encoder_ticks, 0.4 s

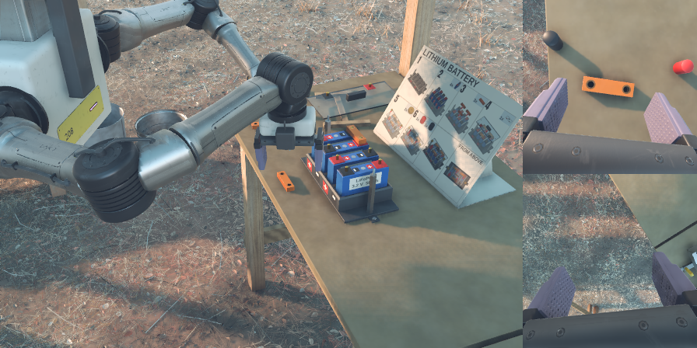R joints 100 31 -84 82 -83 98 -41, 597 -154 1218, 5 6 -100, 100 6 5, 94. L joints 83 70 -116 105 -121 92 153, 395 527 917, -19 58 -79, 95 33 1, 94. Torso joints 399. Base. Camera 753 -1055 1843, -19 79 -58, 98 21 -3
3186,2398,1090,2986,1104,3159,1585,94,2993,2843,731,3239,672,3097,3785,94,399,0,0,2048

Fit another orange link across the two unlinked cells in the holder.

3187,2397,1091,2985,1104,3159,1585,94,2979,2835,697,3196,665,3046,3782,94,398,0,0,2048
